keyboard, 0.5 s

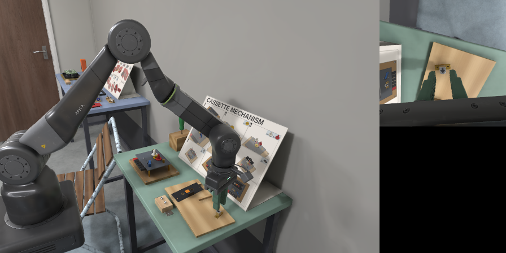R 106 550 661, 0 100 0, -65 0 -76, 25. Camera 607, 1 40 92, 100 -2 0

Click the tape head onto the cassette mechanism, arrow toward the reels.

> d1 f26 s1
